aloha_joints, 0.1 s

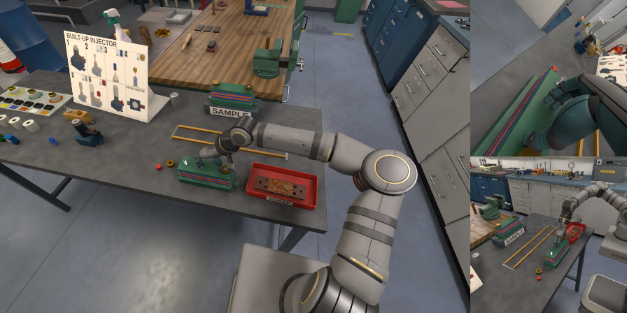R joints 23 67 89 105 -62 46 -10, 368 344 91, 0 0 -100, 5 100 0, 48, tips 16 10 105, 18 71 105, 3 70 105. Torso joints 531. Base. Head 13 52. Camera 12 177 646, 60 14 -79, 23 -97 0
[0.407, 1.167, 1.549, 1.839, -1.082, 0.808, -0.168, 0.60, 0.016, 0.010, 0.105, 0.018, 0.071, 0.105, 0.003, 0.070, 0.105, 0.531, 0.000, 0.000, 0.000, 0.230, 0.910]

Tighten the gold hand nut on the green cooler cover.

[0.424, 1.217, 1.557, 1.774, -1.075, 0.855, -0.256, 0.60, 0.012, 0.010, 0.105, 0.018, 0.071, 0.105, 0.003, 0.070, 0.105, 0.532, 0.000, 0.000, 0.000, 0.233, 0.911]
